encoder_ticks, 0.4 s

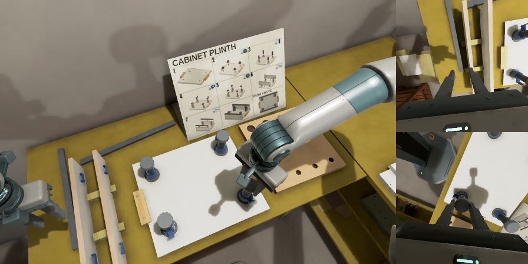R joints 121 32 -111 132 -73 70 164, 427 -119 123, 0 0 -100, 96 30 0, 44. L joints 131 63 -124 108 107 -88 39, 532 423 168, 0 0 -100, 0 -100 0, 44. Torso joints 605. Base. Camera 245 114 817, 50 -19 -84, -37 -93 -1
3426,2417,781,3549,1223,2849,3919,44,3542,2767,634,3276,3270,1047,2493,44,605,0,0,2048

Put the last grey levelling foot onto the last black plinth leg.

3426,2417,780,3550,1222,2849,3921,59,3542,2767,634,3276,3270,1047,2493,44,605,0,0,2048
